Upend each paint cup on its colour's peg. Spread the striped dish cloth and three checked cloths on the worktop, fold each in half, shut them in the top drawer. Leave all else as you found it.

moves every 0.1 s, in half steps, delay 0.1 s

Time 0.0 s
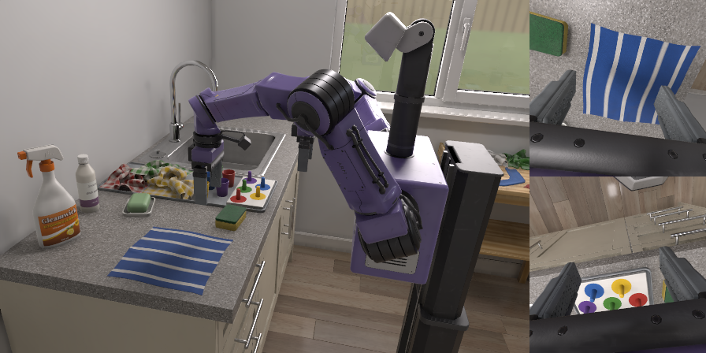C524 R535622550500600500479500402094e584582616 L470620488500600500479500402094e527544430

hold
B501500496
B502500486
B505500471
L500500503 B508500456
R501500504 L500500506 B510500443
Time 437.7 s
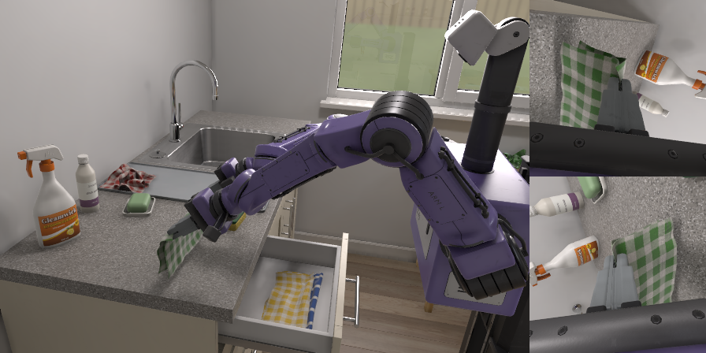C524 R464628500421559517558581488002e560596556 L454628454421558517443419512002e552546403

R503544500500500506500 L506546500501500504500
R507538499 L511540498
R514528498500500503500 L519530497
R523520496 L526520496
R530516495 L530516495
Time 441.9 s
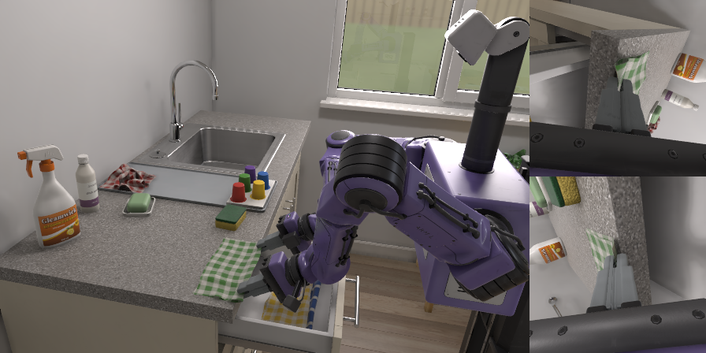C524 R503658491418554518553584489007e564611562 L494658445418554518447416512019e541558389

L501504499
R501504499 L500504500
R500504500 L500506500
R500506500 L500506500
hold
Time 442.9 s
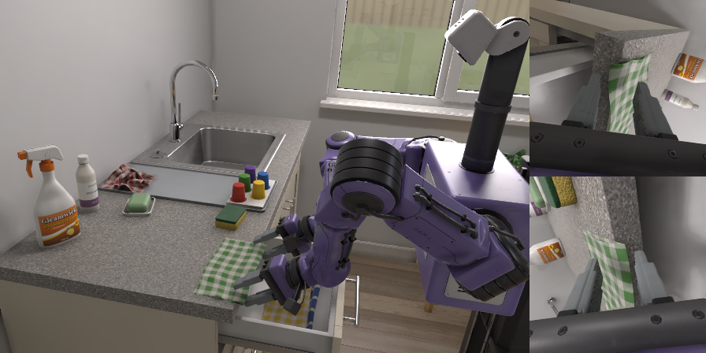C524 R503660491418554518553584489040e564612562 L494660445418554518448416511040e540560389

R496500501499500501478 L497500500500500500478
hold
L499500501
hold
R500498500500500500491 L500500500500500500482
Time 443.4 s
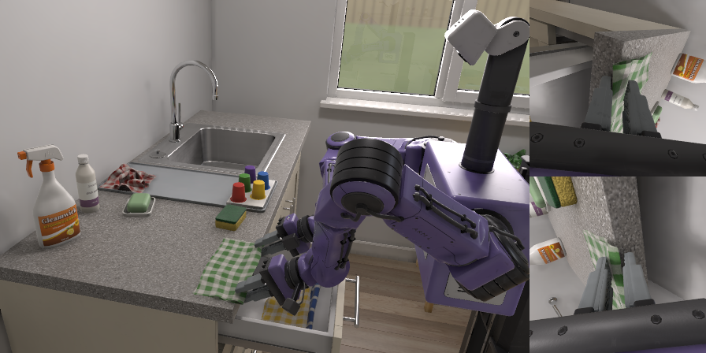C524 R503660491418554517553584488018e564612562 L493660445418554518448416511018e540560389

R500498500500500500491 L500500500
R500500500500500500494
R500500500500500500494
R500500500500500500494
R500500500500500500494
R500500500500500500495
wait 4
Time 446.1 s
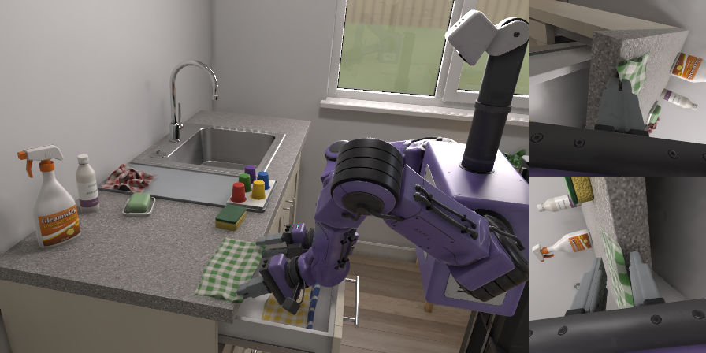C524 R503660491407530520530595494022e564619560 L493659445417553518448415512002e540560389

hold
R499500499500500500492
R499500499500500500492
R500500500500500500495
R500500500500500500495
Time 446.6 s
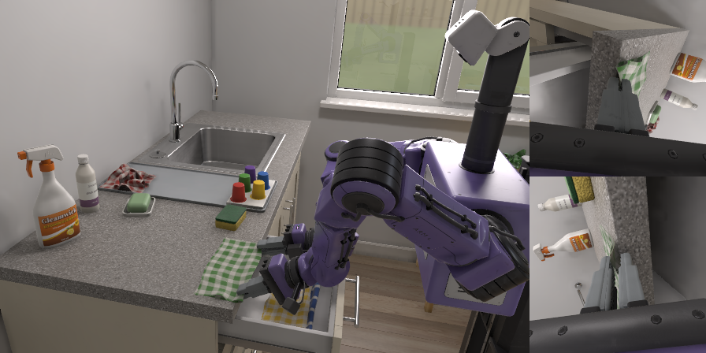C524 R503659491407530520529596494010e564619560 L493659445417553518448415512002e540560389

hold
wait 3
R500494500498502494500 L501496499
R500486500497502487500 L501488499
R500474500495500483500 L501478501
R503468500494500478500 L501468501
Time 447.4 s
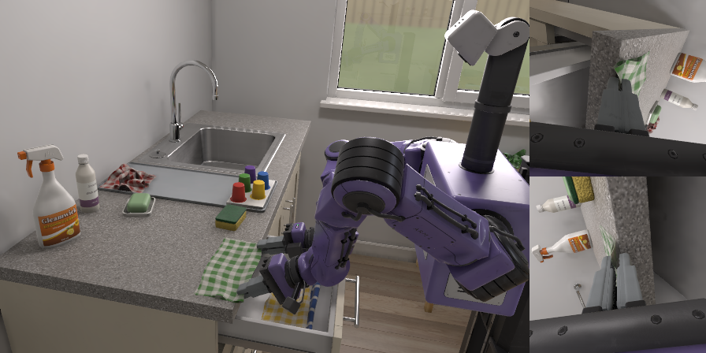C524 R503659491408532521531595493008e564619560 L493659445418554518448416512002e541559389

R503460500494500476500 L503462503501500499500
R503456500494500476500 L501458501
R503454500494500476500 L501456501500498497500
R504456502494500476500 L501456501
R508456503494500478500 L507454507499498496500
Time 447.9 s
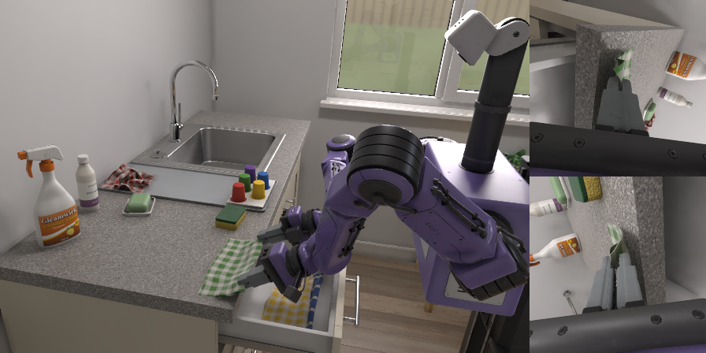C524 R503651491414548519547588490007e565614563 L494651445418554518447416511002e546554387

R512454508497500481500 L512454511499500493500
R518452514497500484500 L518452514498500489500
R522450518497500484500 L523450517497500487500
R527448521497500484500 L526450520497500484500
R530450522497500484500 L528450523497500484500
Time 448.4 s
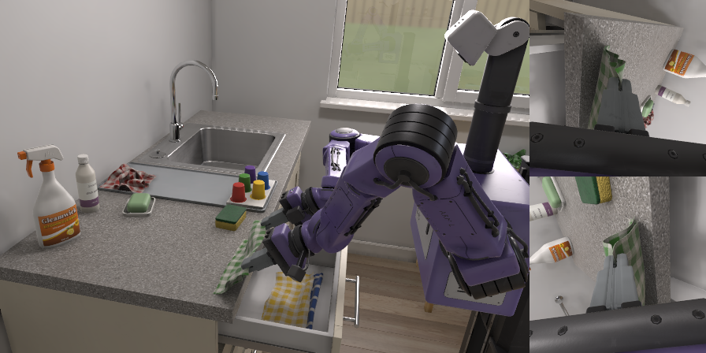C524 R506641493422560517558580487002e566609566 L496642447421559517442419512002e555545386

R528452523498500486500 L530452524497500484500e551468497
R526458520497500487500 L527456521497500484500e535482485
R523464517498500489500 L523464517498500486500e520494477
R519472512499500490500 L518472514498500489500e511500477
R511482509 L511484509498500491500e505502485
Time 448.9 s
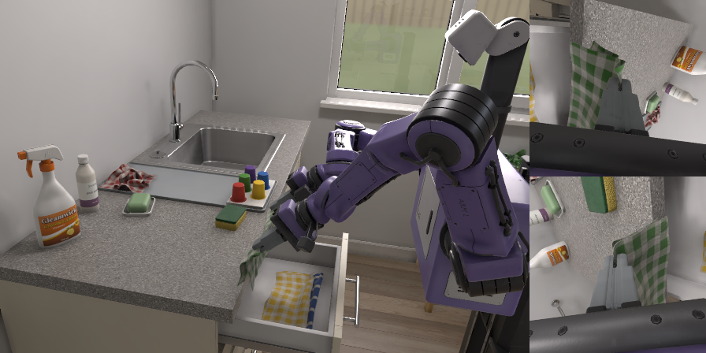C524 R512632498428568515566574485002e570604570 L502632452428568515434426514002e565539385

Le502500493
L501498501
hold
hold
hold
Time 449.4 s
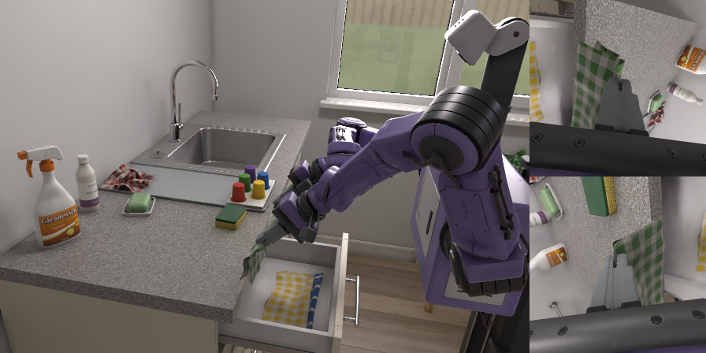C524 R513630499430570516568572485002e570602571 L503630453430570515431429514002e565539383

hold
hold
R504506507499500499500 L504504507e493504501
R509512516 L509510516e481508506
R514520528 L514518528500502497500e469514514
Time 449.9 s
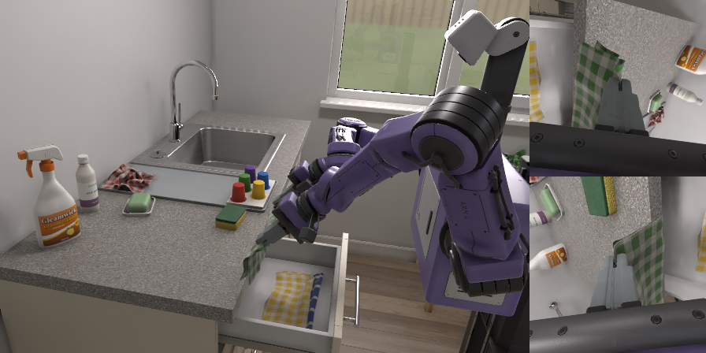C524 R513630499430570516568572485002e570603571 L503630453430570515431429514002e565540384

R518524535499500499500 L518524535e467512526
R522530542499500496500 L522530542e472508541
R523534544 L523532544500500497500e476506554
R523536547499500496500 L524536545
R522540542499500496500 L522538542499500496500
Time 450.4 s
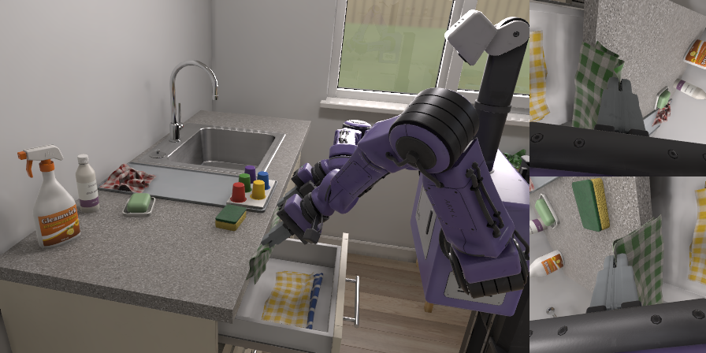C524 R516635506431571515570570485002e578606578 L507635460431571515430430515002e560541390

R519542537499500496500 L519540537
R515542529 L512540529
R506546519500500500500 L506546519501502501500
R495554510501500504500 L497552511502502506500
R486562505504500510500 L487560506504502510500
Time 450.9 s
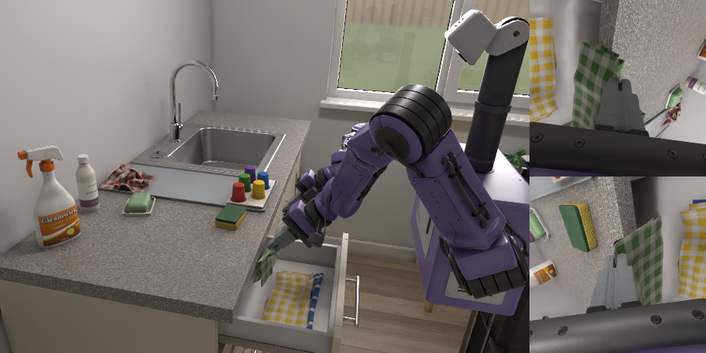C524 R520643513433573514571569484002e587610583 L510643467433572515429431515002e555543401

R480568504503500513500 L480566504503500513500e468534558
R480568504502500514500 L477568504502500514500
R480564504502500514500 L479564503502500514500
R481554503503500513500 L483556505503500513500
R484544503502500511500 L486544502502500511500
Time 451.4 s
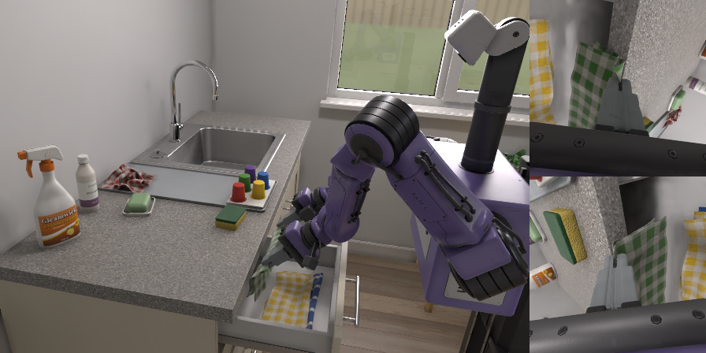C524 R516657514427567516565575485002e588617583 L507657468427566516435425514002e549551413

R490528501 L490528501
R496514501501500504500
L499504501501500501500
hold
hold
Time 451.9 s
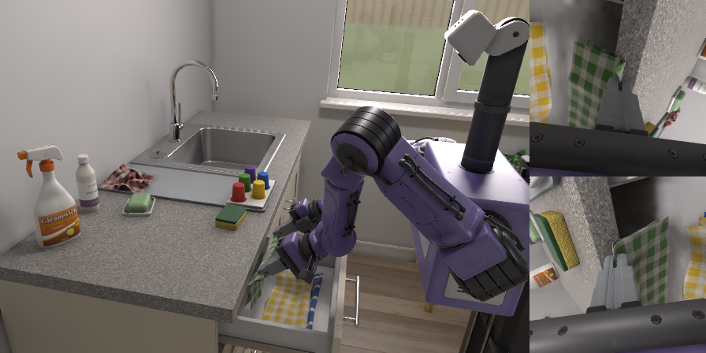C524 R514663515424563517561578486002e589620582 L504663469424562517439422513002e545556417

hold
hold
hold
hold
hold
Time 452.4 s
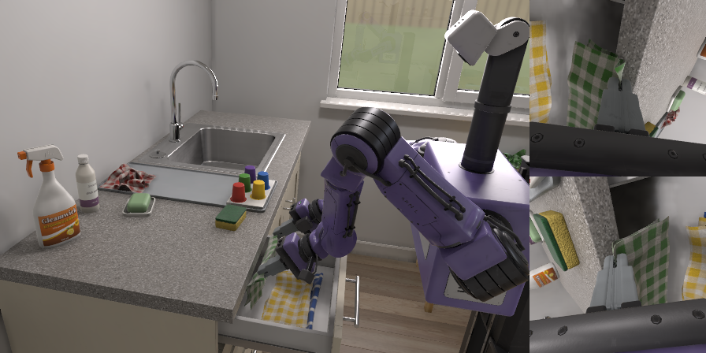C524 R514663515424563517561578486002e589620582 L505663469424562517439422513002e545556417

hold
hold
hold
R497510500500500503500 L497510500500500503500
R493522501501500507500 L494522500500500506500
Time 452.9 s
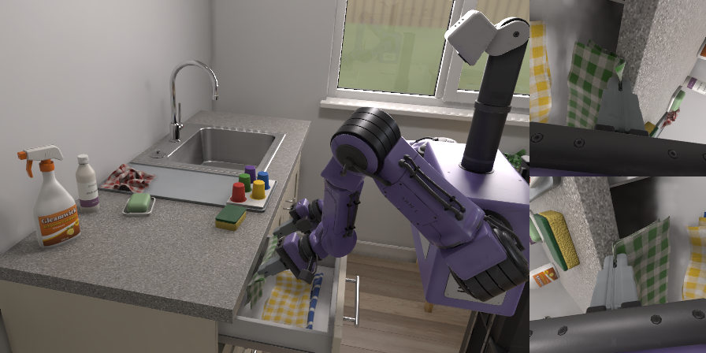C524 R514663515424563517561578486002e589620582 L505663469424562517439422513002e545556417

R491534502502498509500 L493534501501500507500
R493538501502498509500 L493538501501500507500
R500534500 L497534500
R506526498500500500500 L506528498500500500500
R516520497499500496500 L516520497499500496500
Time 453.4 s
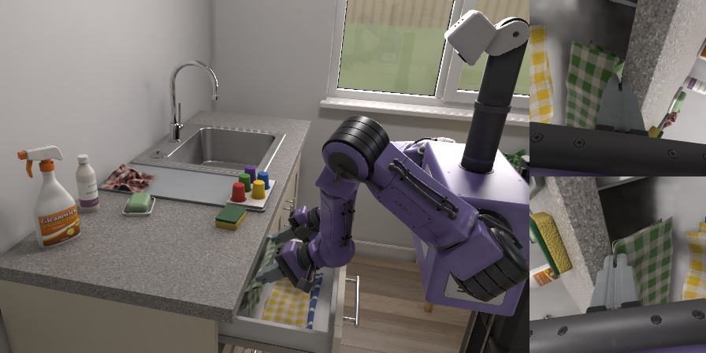C524 R513669515421559517557581488002e589623582 L503669469421559517442419513002e542562421

R520516496 L522516494
R524514494498500494500 L524514494499500496500
R527514495499500493500 L527514495499500496500
R527514495499500493500 L526514496499500493500
R527516495499500493500 L526516496498500491500
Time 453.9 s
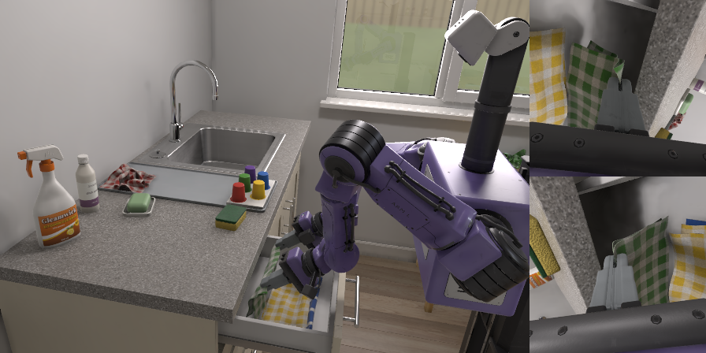C524 R517672514423561516560579487002e590624582 L507672468423561517440421513002e541563423

R524518494499500490500 L524516494498500489500
R524518494498500486500 L527518495498500486500
R524520494497500481500 L526520493497500481500
R526520493496500480500 L524522494496500480500
R526520493494500478500 L524522494496500477500
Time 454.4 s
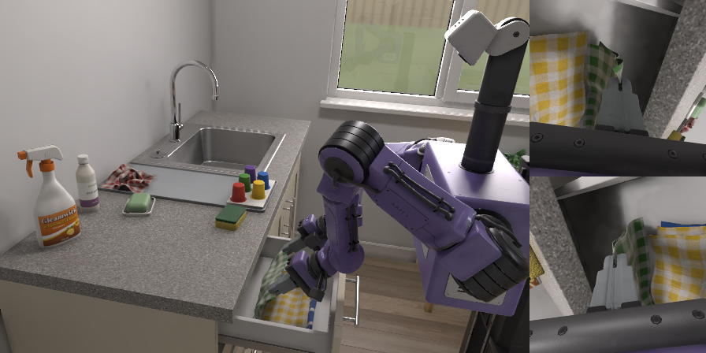C524 R522676513428567515566574486002e591625582 L513676467428568516434426514002e541564422

R527522495494500476500 L526520496496500477500
R526522496494500476500 L526520496494500476500
R526522496494500476500 L527522495494500476500
R524522494495500473500 L524522494495500473500
R527524495495500470500e500506497 L526524493495500470500
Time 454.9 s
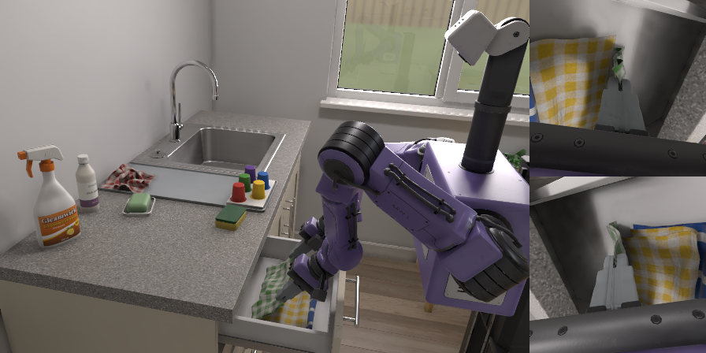C524 R528680512440579513577562483002e591625582 L518680466440579513423439517002e541563420

R526524493493500468500 L526524493492500467500e493502483
R527524495492500467500 L529526493494500466500
R526524493492500467500 L527524495494500466500
R527522495494500466500 L527522495494500466500
R524520494493500468500 L524520497493500468500
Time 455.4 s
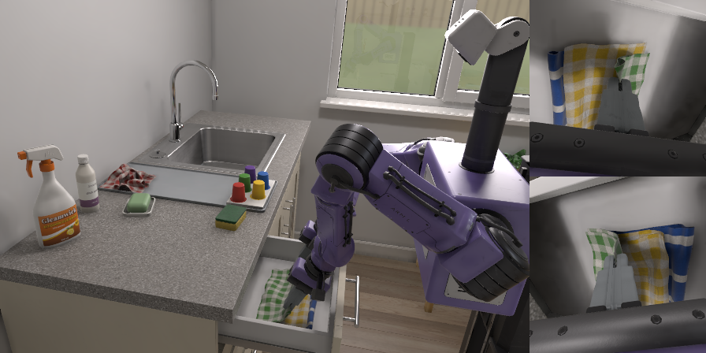C524 R533685511459591508589542481002e591625582 L523685465459591509411458519002e539564417

R523516496495500470500 L523518496495500470500
R522516494493500471500 L523516496495500470500
R522514494493500471500 L520514496493500471500
R520512496495500473500 L520512496495500473500
R519510497495500473500 L519510497495500473500
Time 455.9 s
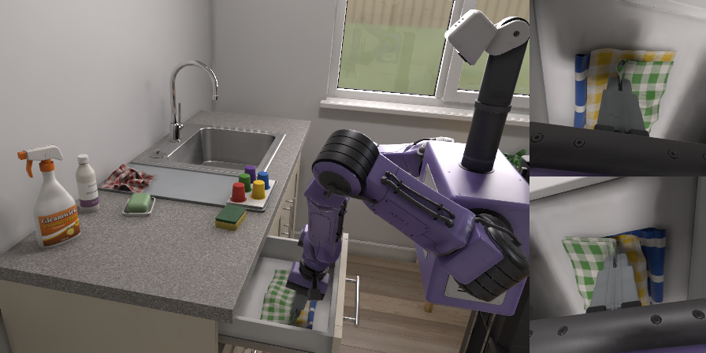C524 R538689509479598504596521479002e589626580 L528689464480598504404479521002e537566414

R516508497496500477500 L517508498496500477500
R513506497496500480500 L516508497496500480500
R509504498 L509504498498500486500
L506502498
hold
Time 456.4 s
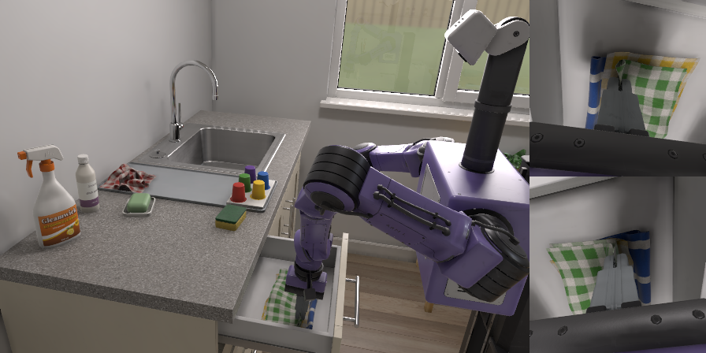C524 R541691509495600501598505479002e587626579 L531691463495600501402495521002e534571410

L501500499500500500500
L500500500
hold
R501500499499500496534 L503500500499500499534
R507500499499500490500 L506498500499500493500
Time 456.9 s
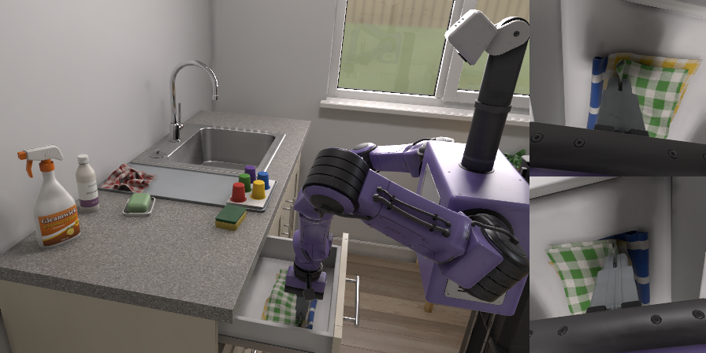C524 R541691509496600501598504479002e587626579 L531691463497600501402496521002e533571409

R511498498498500486500 L510498499497500487500
R511498498497500481500 L510496499497500484500
R509488498497500484500 L507488499497500487500
R503474500498500491500 L501472499
R496454501500500500500 L496454501500500500500e508480476
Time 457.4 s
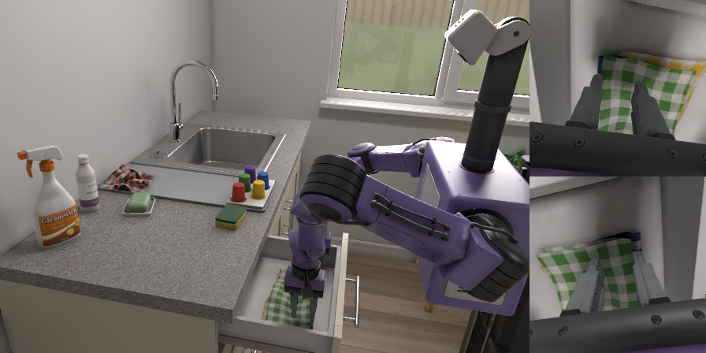C524 R543690509505600499598495479036e586626579 L533690463504600499402504521036e532573407

R491440502501500504500 L491440502500500503500
R489434502 L489434502501500504500
R489438502501500504500 L489440502
R491454502 L490454501500500503500
R496474501
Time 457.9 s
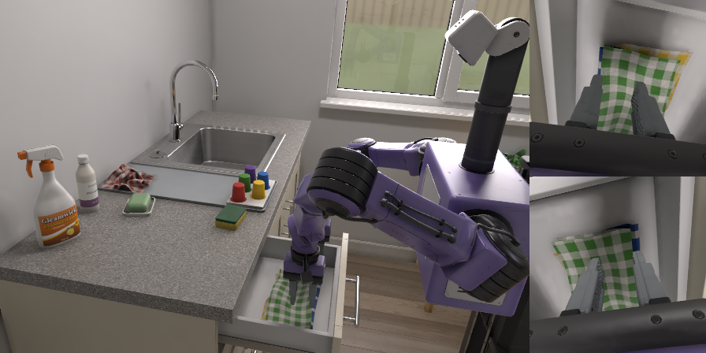C524 R541679509504600499598496479036e585621580 L531679463503600499402503521036e535567402

L499488501
hold
hold
hold
R496476504501500504494 L497484497507500499500
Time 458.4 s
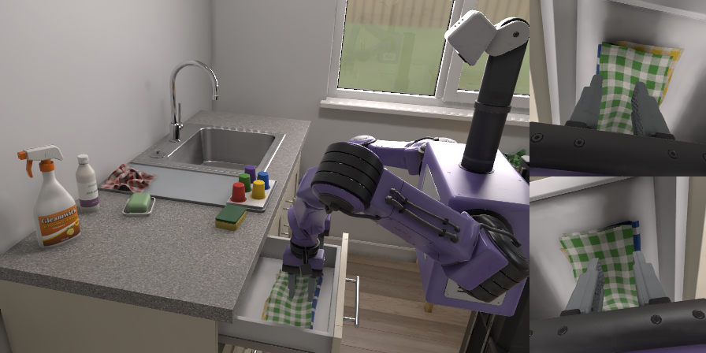C524 R541676509503600499598497479036e584620580 L531676463502600499402502521036e536565401

R488450508501500507500 L493468495513500499500
R481416514502500511500 L485444492520500498500
R476394516502500511500 L481428490524500497500e517494407
R472382520503500513500 L477416489526500496500e520500394
R466380525503500513485 L474412486529500496500
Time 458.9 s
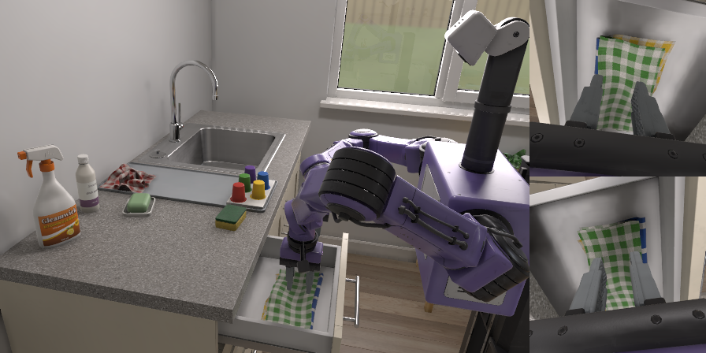C524 R538662511497600500598503479030e584614581 L528667462504599510402501521036e538564391

R453386534503500516500 L474414486529500496500
R438392542505500517500 L472418487530500495504
R422398548503500519500 L474428489530500495500
R410404553504500520500 L472440490532500493500
R403416557504500520500e492466494 L471446488533500495500
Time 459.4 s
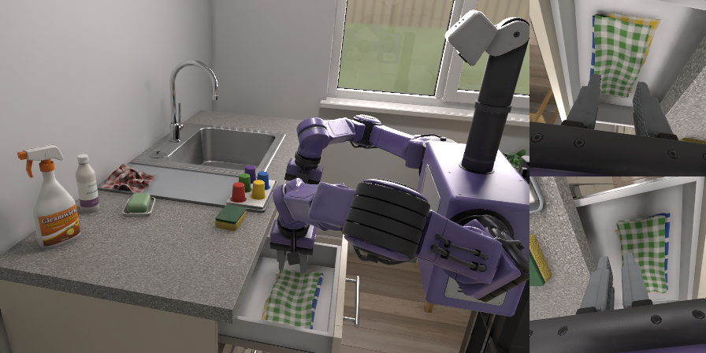C524 R526639519486599503597515479015e584603583 L523650460507595531402500521040e543566370

R402430558506500519493e486478491 L468450488534500494500
R406456557505500517500e486490491 L467448487536500492500
R407476555503502516500 L464448487536500492500e520552442
R407494555503502516500 L464450487537500491500
R406502557503500516500 L464452487537500491500
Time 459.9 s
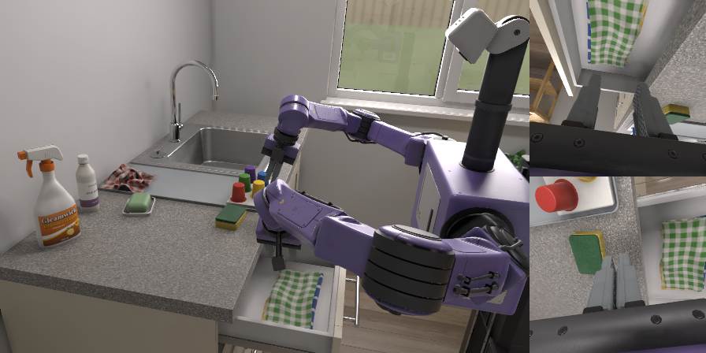C524 R506628531474596506594527479007e582598581 L516639457511584553402500521040e547574356

R404502558503500516500 L465450485537500491500
R406502557503500516500 L464452484537500494500
R406502557503500516500 L465454485537500494500
R407502555505500514500 L465456485534500494500
R412504551505500514500 L468458485533500492500
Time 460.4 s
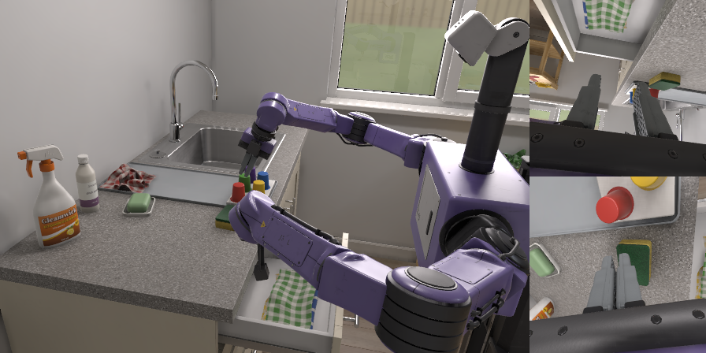C524 R487628543464593507591537480007e578600578 L509629454516566573402500521040e551584348

R416504547503500513500 L470460487532500493500
R425504545503500513500 L474464489530500495500
R433502539502500511500 L478468490527500495500
R444502534502500511500 L481472490524498494500
R456502526501500510500 L483476493522498494500
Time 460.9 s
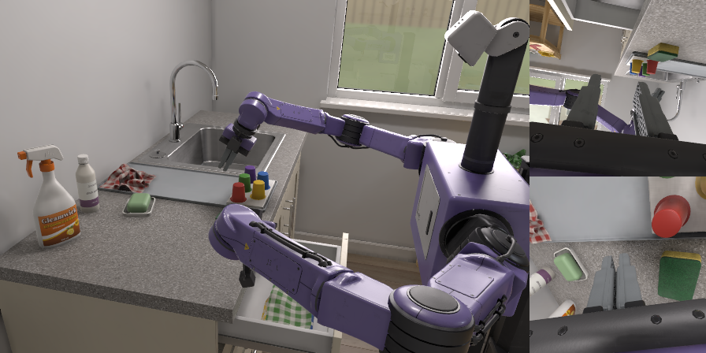C524 R471628552457590509588544481007e572600573 L503621452519549585402500522040e552589346

R472502517501500507500 L489484497516500497500
hold
hold
hold
hold
hold
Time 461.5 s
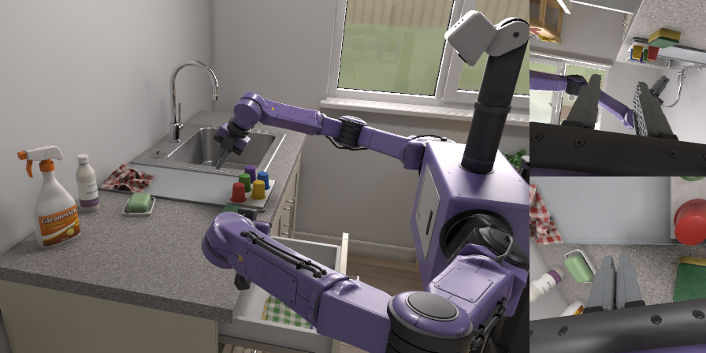C524 R466628555453588510586548481007e570601571 L501619451519541589402500521040e552591345

hold
L501500501
R500500500 L503500503
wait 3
B501500500
B507500500
